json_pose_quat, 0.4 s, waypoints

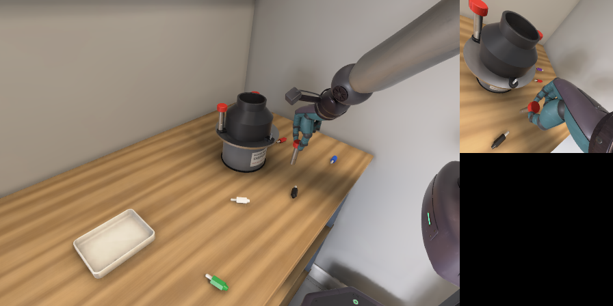R 450 -48 124, 0 0 -100, 66 -75 0, 10, tips 15 29 124, 15 65 125, 7 44 67, -10 40 59, -21 40 54. Base. Camera 307 546 483, 42 -70 -58, -82 -56 8
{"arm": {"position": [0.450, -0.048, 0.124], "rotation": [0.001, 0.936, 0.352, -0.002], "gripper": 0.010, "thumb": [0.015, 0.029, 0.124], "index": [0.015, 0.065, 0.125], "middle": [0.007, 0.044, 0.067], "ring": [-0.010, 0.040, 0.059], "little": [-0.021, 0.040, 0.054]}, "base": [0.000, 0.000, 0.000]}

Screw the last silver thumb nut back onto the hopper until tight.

{"arm": {"position": [0.467, -0.043, 0.168], "rotation": [0.000, 0.820, 0.572, -0.003], "gripper": 0.000, "thumb": [0.017, 0.046, 0.119], "index": [0.018, 0.050, 0.120], "middle": [0.007, 0.045, 0.063], "ring": [-0.011, 0.042, 0.056], "little": [-0.021, 0.041, 0.051]}}
